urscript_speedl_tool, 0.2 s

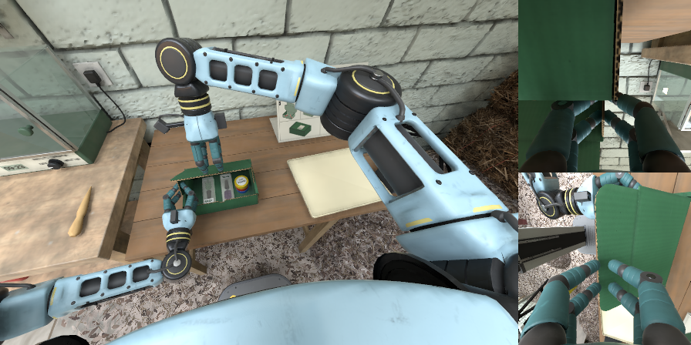R -117 342 272, 7 96 -29, -19 29 94, 10, tips 19 -13 131, 19 13 131, -19 13 131, -19 -13 131. L -245 477 278, -19 -2 98, -98 -1 -19, 0, tips 18 5 130, 19 -8 131, -19 -8 130, -19 4 131. Base. Head -12 54. Camera 592, 0 81 59, 100 0 0

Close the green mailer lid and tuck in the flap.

speedl(in_tool([0.004, -0.018, 0.028, 0.00, 0.00, 0.00]), a=5) # right
rq_move(232) # right
set_thumb([0.000, 0.000, 0.000]) # right
set_index([0.000, 0.000, 0.000]) # right
set_middle([0.000, 0.000, 0.000]) # right
set_ring([0.000, 0.000, 0.000]) # right
speedl(in_tool([0.000, 0.000, 0.000, 0.00, 0.00, 0.00]), a=5) # left
rq_move(254) # left
set_thumb([0.000, 0.000, 0.000]) # left
set_index([0.000, 0.000, 0.000]) # left
set_middle([0.000, 0.000, 0.000]) # left
set_ring([0.000, 0.000, 0.000]) # left
set_base([0.000, 0.000, 0.00])
set_head([0.00, 0.00])
